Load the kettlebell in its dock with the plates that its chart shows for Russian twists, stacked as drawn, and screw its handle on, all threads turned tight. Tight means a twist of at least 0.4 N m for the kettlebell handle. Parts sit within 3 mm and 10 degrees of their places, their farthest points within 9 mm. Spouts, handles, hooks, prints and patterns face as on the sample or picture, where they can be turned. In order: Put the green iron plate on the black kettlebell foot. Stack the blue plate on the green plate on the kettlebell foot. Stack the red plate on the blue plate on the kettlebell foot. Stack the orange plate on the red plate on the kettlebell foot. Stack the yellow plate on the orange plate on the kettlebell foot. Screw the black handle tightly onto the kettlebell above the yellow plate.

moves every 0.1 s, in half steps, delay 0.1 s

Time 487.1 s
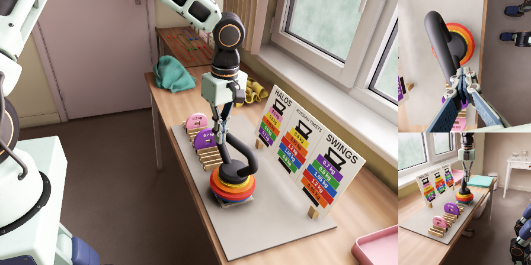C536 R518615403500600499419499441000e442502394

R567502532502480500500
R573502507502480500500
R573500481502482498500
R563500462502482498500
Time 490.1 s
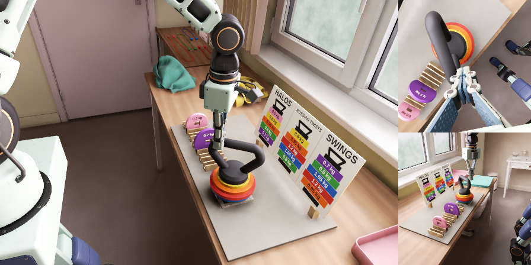C536 R515611392501600500466500406000e442491384

R559466511500500500540
R559484513500500502539
R545494512
R523500506
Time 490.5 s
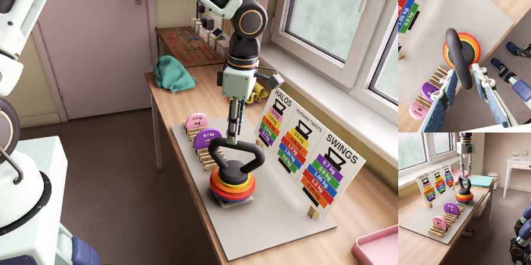C536 R525606394500600500466500406040e447494385

R508500501
hold
hold
R500512502500498498500
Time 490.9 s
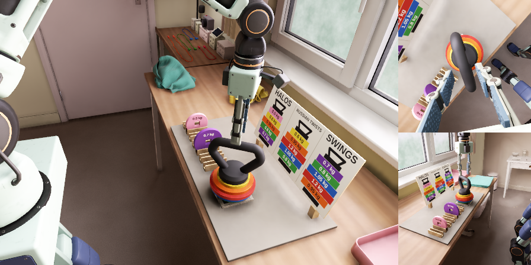C536 R527606395500600500466500406046e450495386

R500524502500494498490
R498536502500494500500
R500540500
R500534500
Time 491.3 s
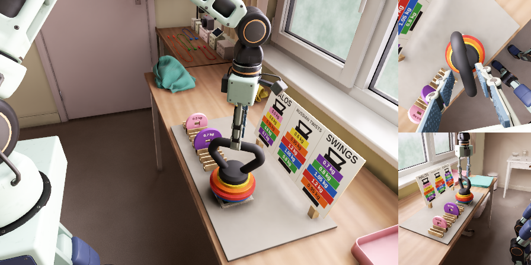C536 R527612395500600500469500405046e451497387

R502522500
R500510500
hold
hold
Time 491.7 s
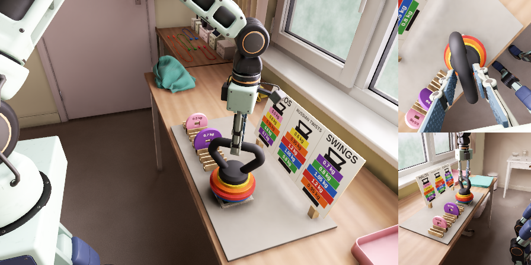C536 R527616395500600500469500405036e453499388

R500500500500498500474
hold
hold
R500500500
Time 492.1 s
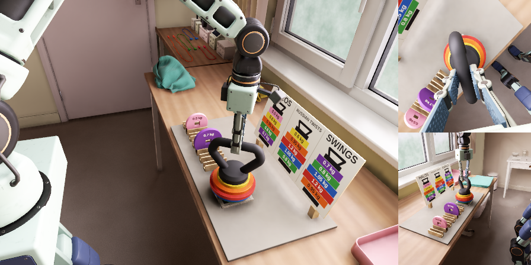C536 R527616395500600500470500405024e453499388

hold
hold
hold
hold
R500500500500528500500
